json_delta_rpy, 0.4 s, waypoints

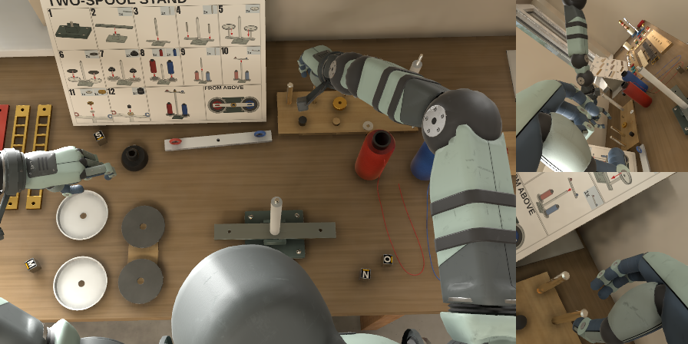R 647 -82 897, -1 0 -100, 94 35 -1, 33, tips 13 17 105, 20 62 105, 5 62 106, -8 34 56. L 383 279 1073, 9 -41 -91, -19 89 -42, 28, tips 13 -11 90, 13 -67 91, 5 -36 62, -8 -34 55. Base. Camera 77 30 1935, 35 0 -94, -3 -100 -1

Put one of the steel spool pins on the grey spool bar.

{"right": {"position": {"x": 16.8, "y": -12.2, "z": -15.4}, "rotation": {"roll": 0.0, "pitch": 0.0, "yaw": 0.8}, "thumb": {"thumb_x": -0.2, "thumb_y": -0.1, "thumb_z": 0.1}, "index": {"index_x": 0.1, "index_y": 0.2, "index_z": 0.0}, "middle": {"middle_x": 0.0, "middle_y": -0.1, "middle_z": 0.0}, "ring": {"ring_x": 0.0, "ring_y": -0.8, "ring_z": -0.5}}, "left": {"position": {"x": -0.2, "y": 0.6, "z": -0.1}, "grip": 0.35, "thumb": {"thumb_x": -1.0, "thumb_y": 0.8, "thumb_z": 0.5}, "index": {"index_x": -0.8, "index_y": -1.2, "index_z": 0.0}, "middle": {"middle_x": 0.0, "middle_y": -0.5, "middle_z": -0.2}, "ring": {"ring_x": 0.0, "ring_y": 0.1, "ring_z": -0.8}}, "base": {"forward": 0.3, "left": 0.4, "turn_left": 0.0}}
